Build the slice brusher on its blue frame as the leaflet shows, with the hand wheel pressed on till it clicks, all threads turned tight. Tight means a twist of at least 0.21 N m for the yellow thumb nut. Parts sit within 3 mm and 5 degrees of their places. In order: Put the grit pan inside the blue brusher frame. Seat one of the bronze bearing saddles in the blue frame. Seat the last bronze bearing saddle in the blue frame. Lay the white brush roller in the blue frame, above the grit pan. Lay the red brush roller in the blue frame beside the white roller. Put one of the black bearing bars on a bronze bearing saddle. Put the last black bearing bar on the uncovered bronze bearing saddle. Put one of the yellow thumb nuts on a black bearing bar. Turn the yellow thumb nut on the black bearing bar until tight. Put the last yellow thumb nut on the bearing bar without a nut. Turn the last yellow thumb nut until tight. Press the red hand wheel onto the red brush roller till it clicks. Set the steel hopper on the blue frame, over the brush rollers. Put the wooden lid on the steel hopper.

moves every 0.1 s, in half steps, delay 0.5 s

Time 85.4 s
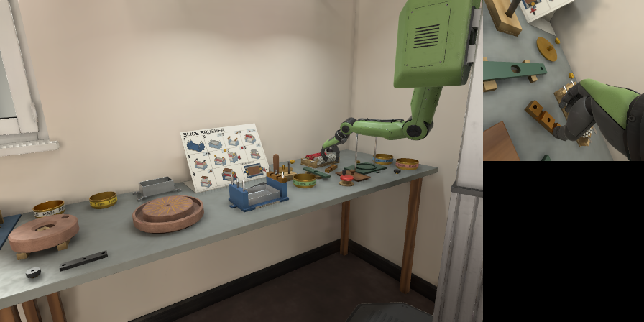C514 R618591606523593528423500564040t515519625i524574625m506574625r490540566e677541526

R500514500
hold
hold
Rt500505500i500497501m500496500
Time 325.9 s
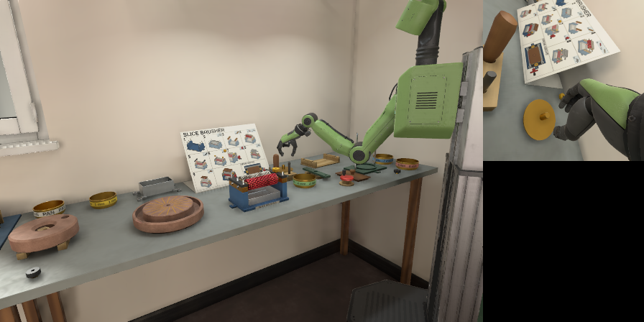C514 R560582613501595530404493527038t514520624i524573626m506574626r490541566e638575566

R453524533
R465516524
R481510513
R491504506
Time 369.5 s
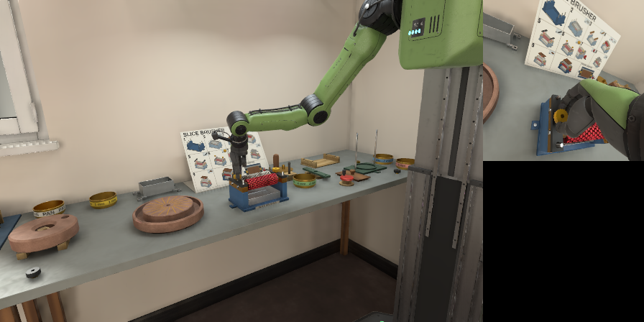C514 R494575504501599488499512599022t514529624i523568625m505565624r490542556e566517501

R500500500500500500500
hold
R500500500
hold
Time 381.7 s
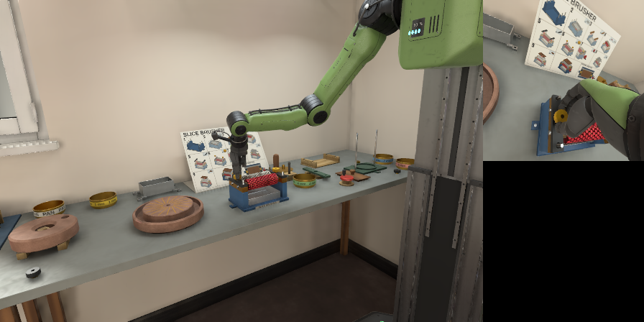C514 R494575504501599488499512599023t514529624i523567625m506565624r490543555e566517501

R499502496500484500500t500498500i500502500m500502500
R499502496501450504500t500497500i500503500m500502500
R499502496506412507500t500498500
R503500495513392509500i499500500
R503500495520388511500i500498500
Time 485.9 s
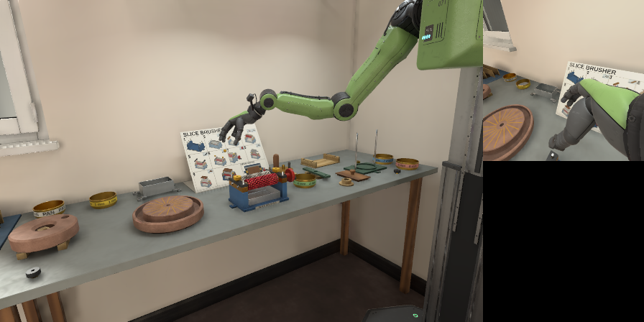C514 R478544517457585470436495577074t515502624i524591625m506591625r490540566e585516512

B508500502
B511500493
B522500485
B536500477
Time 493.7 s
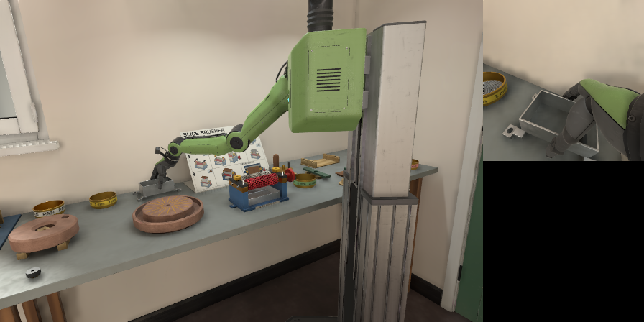C514 R399595551469593480447500585092t516495624i524601626m507602625r490540566e498542518

Rt500502500i500501500m500499500
Rt500514500i500496501m500495500r500500499
Rt501527499i499490501m500491500r500500497
Rt502532497i499485501m499485499
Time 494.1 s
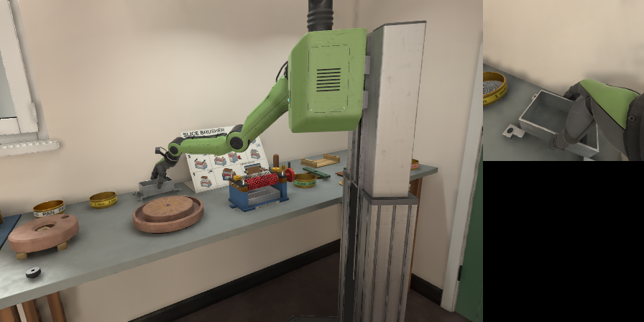C514 R399595551469593480447500585080t515501624i524596626m507596625r490540566e498542518

Rt502530497r500500497
Ri499485501m500484499r500500497
hold
Rr500500497
R500496500
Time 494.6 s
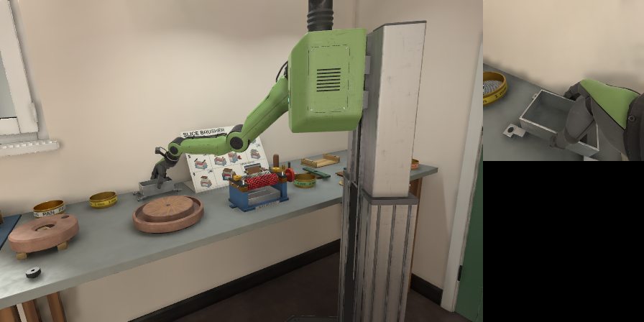C514 R399595551469593480447500585075t515504625i524595626m507594625r490540565e498542518

R500482500r500501497
R500464500502500499500
R499438496
R499420488r500501498
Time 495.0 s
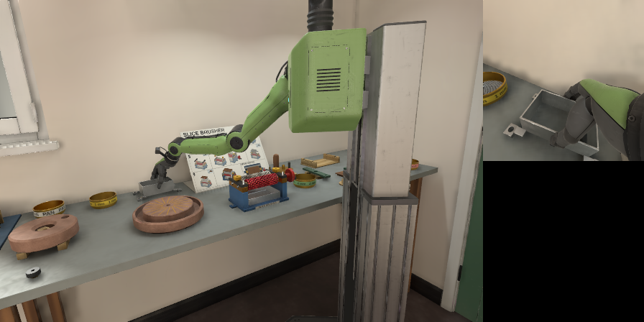C514 R399595551469593480447500585074t515505625i524594626m507594625r490540561e498542518

R503406481
R508402475500500500500
R515400471
R523400469500500500500
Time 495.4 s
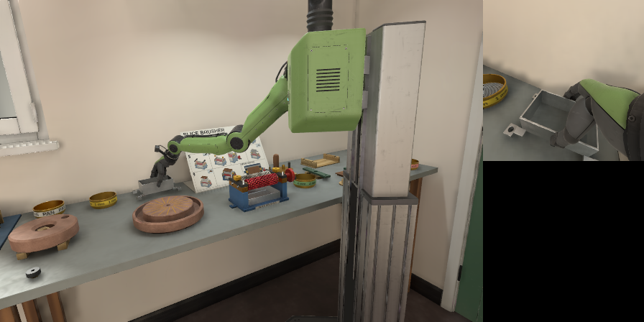C514 R399592552469593481447500585074t515505625i524594626m507594625r490541558e498542519

R530404467
R536406463
R544410463500500500500
R550414462
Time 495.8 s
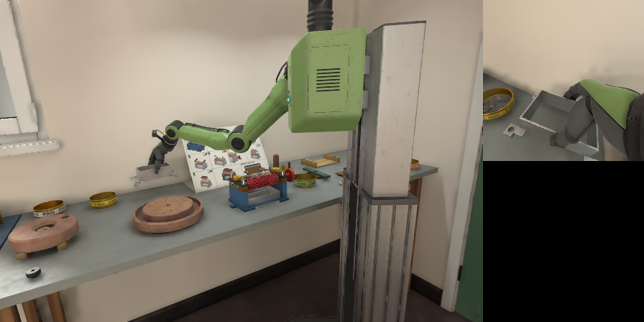C514 R400574548469593482448499585074t515505625i524594626m507594625r490542556e499543519

R556422462
R558430463
R553444467
R543458474
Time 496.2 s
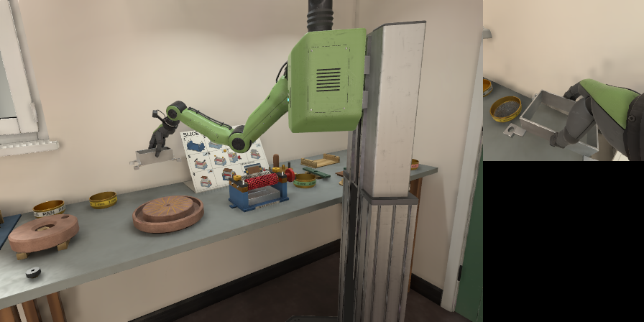C514 R405554542469593482448499585074t515505625i524594626m507594625r490542556e500543519

R525476485
hold
hold
hold
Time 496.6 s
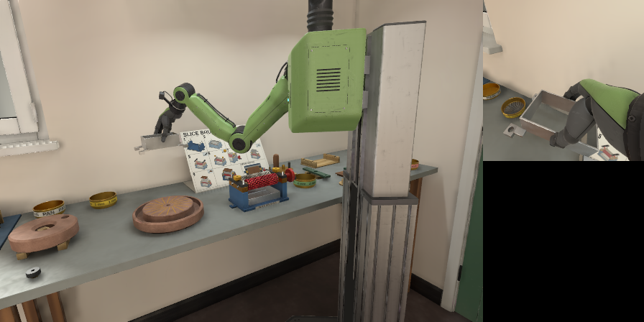C514 R417538534468593482448498585074t515505625i524594626m507594625r490542556e500543520

B499500499
B494500492
B484500478
B473501461
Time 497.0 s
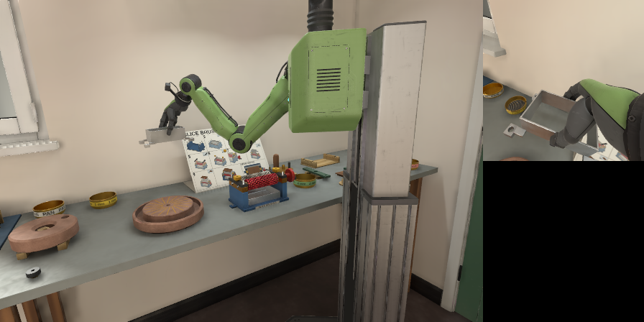C514 R423532531469593482448499585074t515505625i524594626m507594625r490542556e500543520

R511494503 B462502448
B455502439
B450503433
R503496497500500500500 B449503429
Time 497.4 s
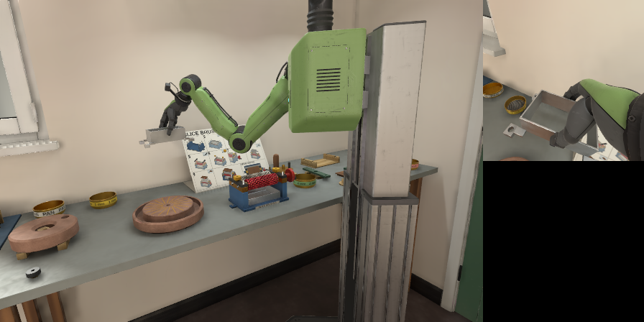C514 R425533533469593483449499586074t515505625i524594626m507594625r490542556e505543521

B450503429
Rt501529497r500501500 B454503436
B462502445
R496500499 B471501460
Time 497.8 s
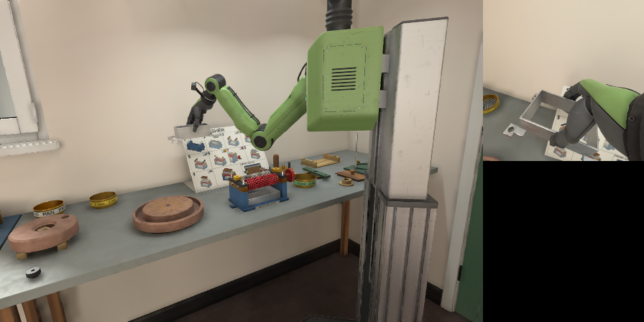C514 R452533550467593487462499592074t515505625i524594626m507594625r490542556e527543527

R491502498 B483501475
B492500492
R492502500 B490500509
B476500526
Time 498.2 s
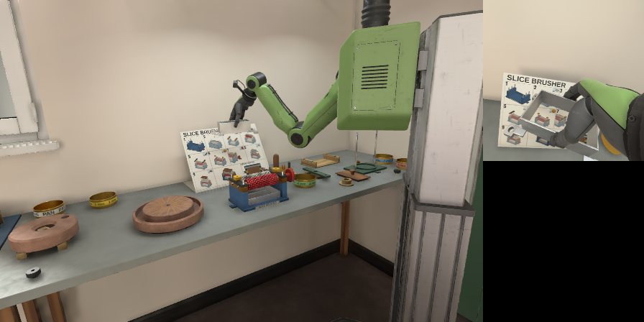C514 R497532567465593494481499598074t515505625i524594626m507594625r490542556e565543529

B460499544
R512488491502500501500 B448497560
B441496570
R499498496 B439496571
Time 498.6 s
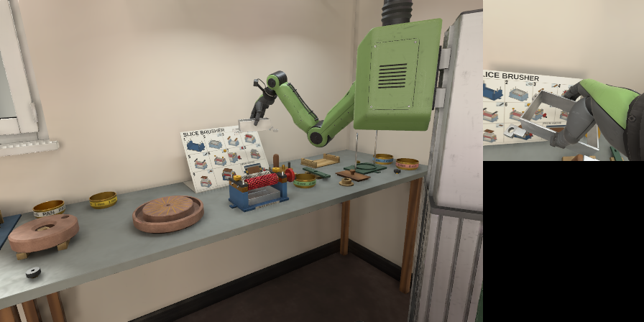C514 R514532570464593497488499599074t514505625i524594626m507594625r490543556e580543527

R497502503500500500500 B442496567
B449497559
B460498546
R500500500 B475499528
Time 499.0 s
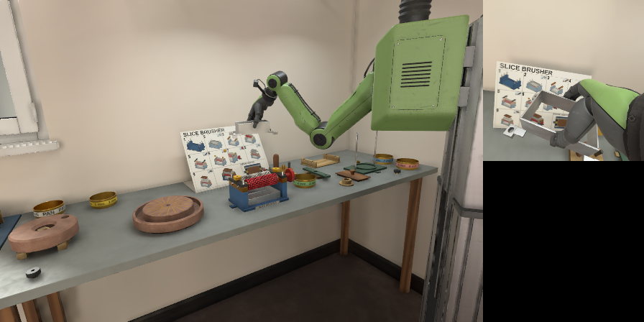C514 R512533553465593493478499598074t514505625i524594626m507594625r490543556e582543517

hold
R493504506
hold
hold
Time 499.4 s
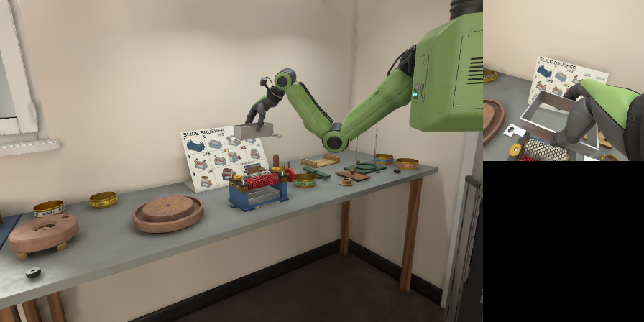C514 R513532522467593487460499592074t514505625i524594626m507594625r490543556e588543500

hold
R505496496
hold
hold
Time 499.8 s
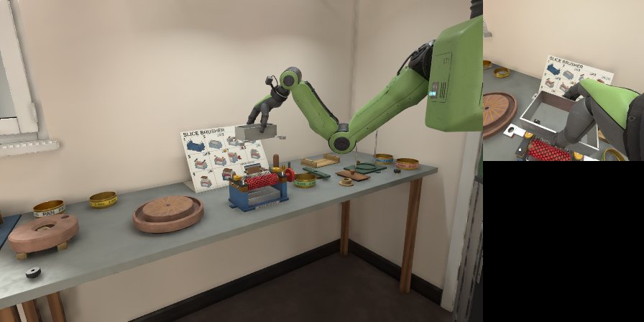C514 R514532514467593485455498589074t514505625i524594626m507594625r490543556e590543496

hold
hold
R500524500
R498554501
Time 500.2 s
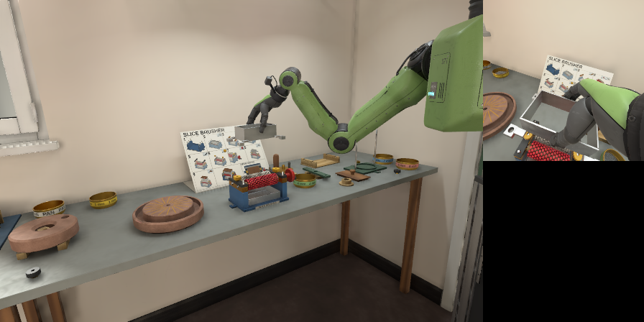C514 R514532514467593485456498590074t514505625i524594626m507594625r490543556e590543497

R498582501
R500590500
R503590497498498501500
R503578495
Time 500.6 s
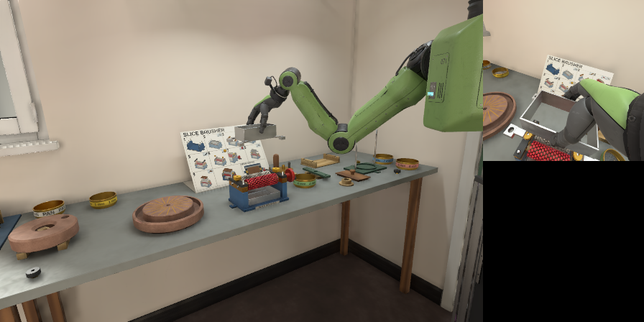C514 R514533515467593485456499590074t514505625i524594626m507594625r490543556e590543497

R503560495
R501542498
R501522498500500500500
R501508498500500500500
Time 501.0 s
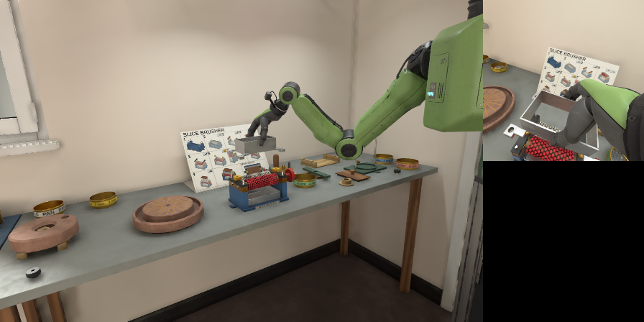C514 R514547515467593485455499589074t514505625i524594626m507594625r490543556e598550495

hold
hold
R500500500
R500502500
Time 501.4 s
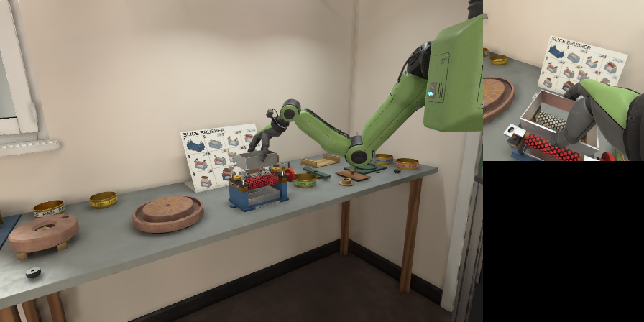C514 R514561514467593483454500589074t514505625i524594626m507594625r490543556e605555493

R500504500
R501506498500500500500
R501508498t503529497m499484499
R499510498
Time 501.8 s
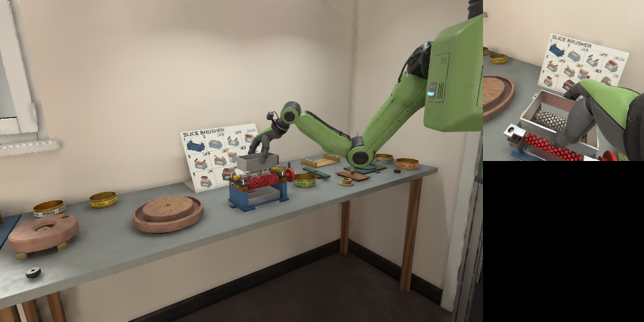C514 R514562514467593483454500589074t514505625i524594626m507594625r490543556e605556493

R500508500
R500508500500500500500
R502510499
R502510499
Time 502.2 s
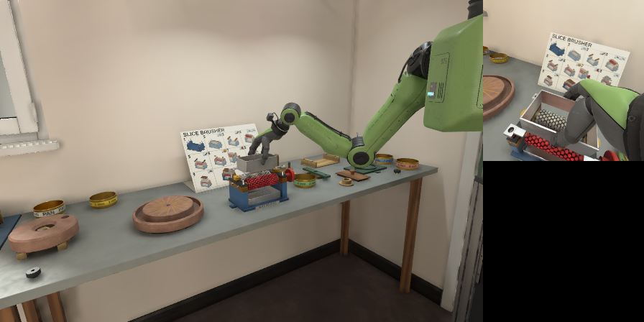C514 R514564514467593483454500589074t515505625i524594626m507594625r490543556e606556492

R502510499
R499508498
R499508498498500501500
R499508498t501529497i500485501
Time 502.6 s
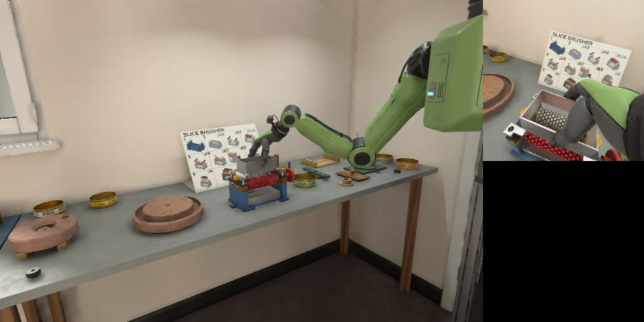C514 R514565514467593483454500589074t515505625i523594626m506594625r490543556e607556492

R500508500
hold
hold
Rt501522499i500489501m500488500
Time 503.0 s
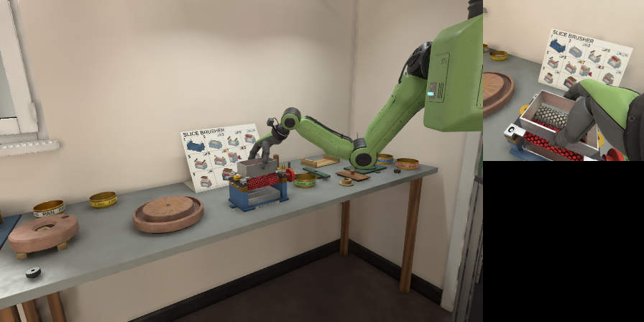C514 R514568514467593482454500589074t515505625i523594626m506594625r490543556e608557492

Rt500508500i500496500m500496500
Rt500499500i500501500m500501500
Rt500498500i500502500m500502500
Rt500497500i500504500m500503500
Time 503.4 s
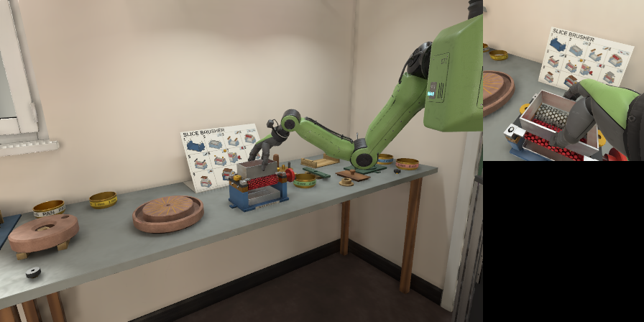C514 R514569514467593482454501589074t515505625i524594626m506594625r490543556e608557491

Rt500497500i500504500m500504500
Rt500487499i500506500m500510500r500498504
Rt501487499i500507499r500499505
Rr500499505
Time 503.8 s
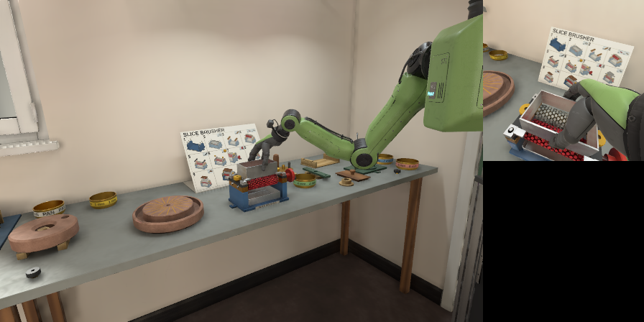C514 R514569514467593482454501589079t515502625i524596626m507596625r490543556e608557492

Rt500497499r500499506
Rt500499500
Rr500499504
hold
hold
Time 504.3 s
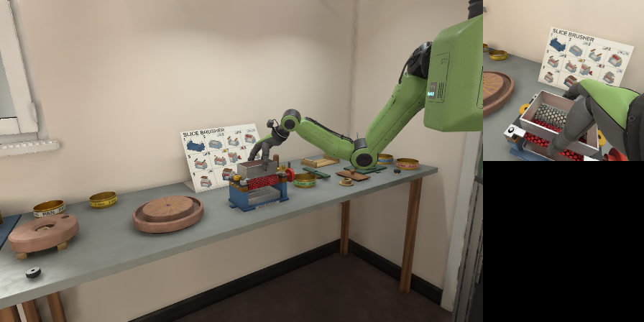C514 R514569514467593482454501589096t515490623i524605625m507606626r490542560e608557492

hold
hold
R502480501500502500500
R505456503502502499500
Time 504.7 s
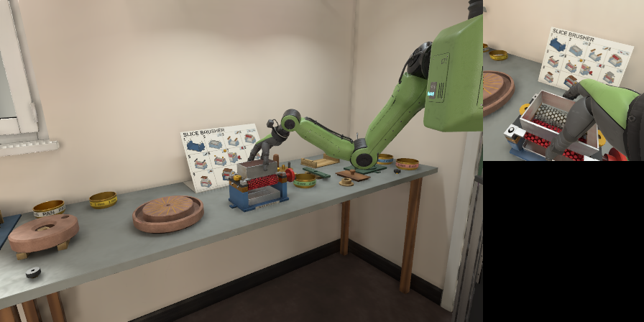C514 R514569514467593482454501589096t515488623i524605625m507606625r490540565e608557492

R505436503504502499500
R507430502
R504434501502502499500
R502446499
R500468500
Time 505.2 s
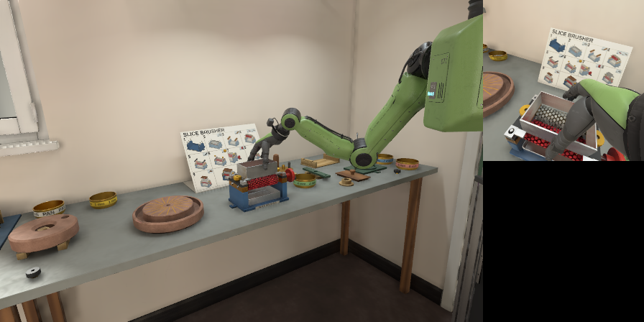C514 R515565514467593483455500589096t515488623i524605625m507606625r490540566e607556492

hold
hold
hold
hold
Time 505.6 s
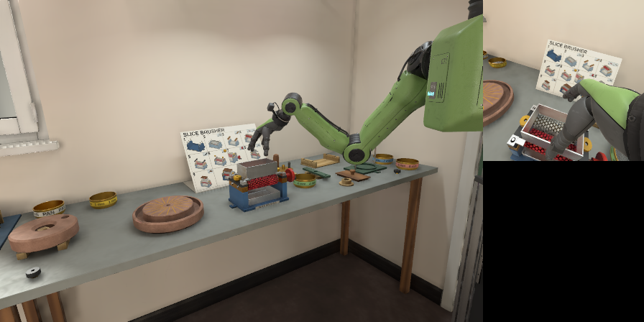C514 R516552514467593485456499590096t515488623i524605625m507606625r490540566e602553495

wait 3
B497500495
B488500481
R504500501500500500500 B476501460
B467502441
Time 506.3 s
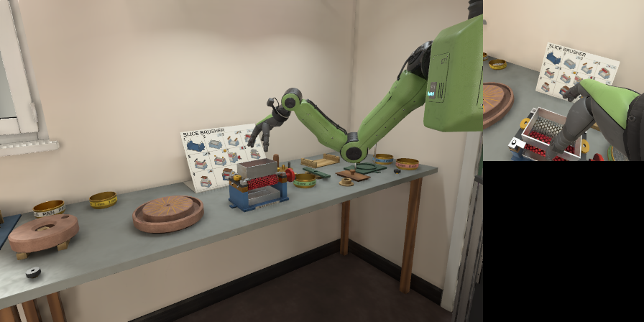C514 R515550515467593485456499590096t515488623i524605625m507606625r490540566e601552495

B463503433
R506496500 B466502439
B475502454
R491502498 B488501475
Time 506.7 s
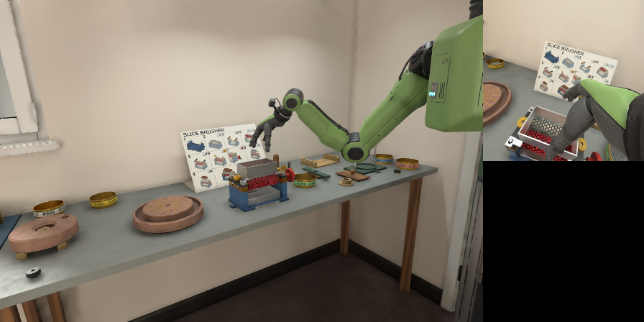C514 R519551517468593485458499591096t515488623i524605625m507606625r490540566e603552495

hold
R492504500
hold
hold
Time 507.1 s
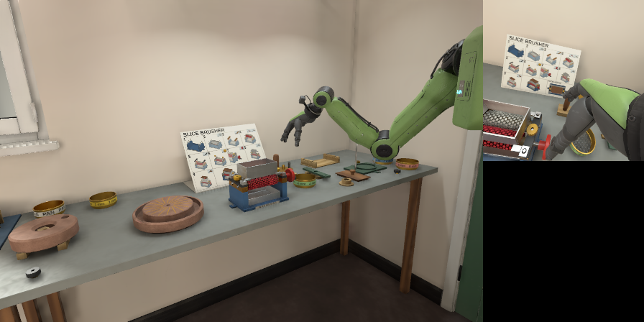C514 R556550534465593492474499597096t515488623i524605625m507606625r490540566e635552498

hold
hold
hold
hold
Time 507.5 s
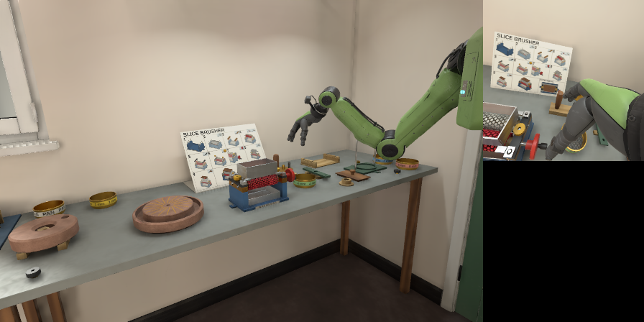C514 R557551536465593492475499597096t515488623i524605625m507606625r490540566e637552498

hold
R518514512500502494500t500503501i500496501m500497500
R536532527502506485500t500511502i500488501m500488500
R556546539502508479500t500512501i500489500
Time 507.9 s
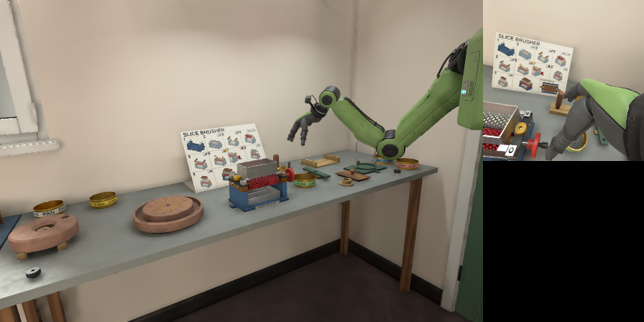C514 R557551535465593492475499597096t515488623i524605625m507606625r490540566e636552498

R566550544504510476500t500512500i500493499m500489500
R573550547503510474500t500509499i500492499m500488500
R577548547503510472500t500511500i500489500m500488500
R580544549505510472500t500513500i500489500m500488500
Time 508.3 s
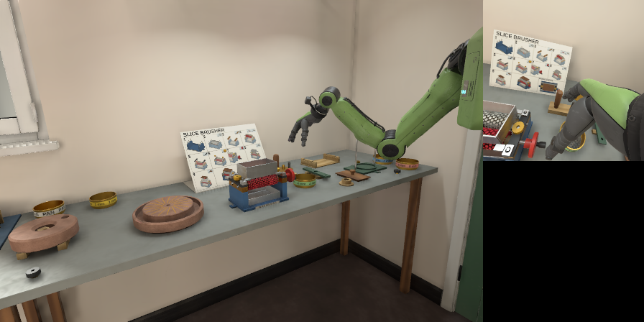C514 R561554537469595493477500597093t515492624i524599627m507602626r490540566e639552500

R582540548505510474500t500502500i500498500m500496500
R585536547505512472500t500508499i500497499m500497499r500500499
R587532545505512472500t500501500i500496500m500496500r500501500
R589526544505510472500t500504500i500495500m500495500r500500501
